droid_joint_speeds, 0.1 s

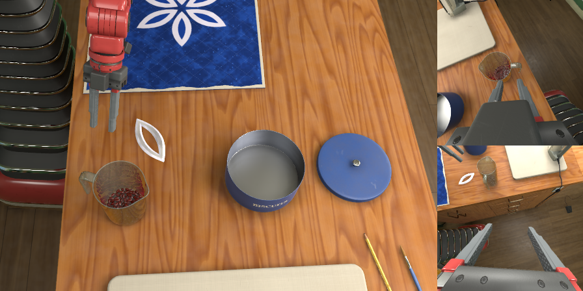R joints 36 29 -33 11 18 -38 143, 634 72 393, 10 42 -90, 98 -22 0, 80. L joints 53 11 28 31 95 -35 -18, 458 441 250, 51 -10 -86, -23 -97 -2, 31. Torso joints 873. Camera 996 654 1196, -47 4 -88, -3 100 6

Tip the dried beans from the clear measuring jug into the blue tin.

[-0.02, -0.01, 0.01, 0.01, -0.02, -0.01, 0.00, 0.00, -0.11, -0.08, 0.09, 0.08, 0.03, 0.16, 0.17, 0.62, -0.001]
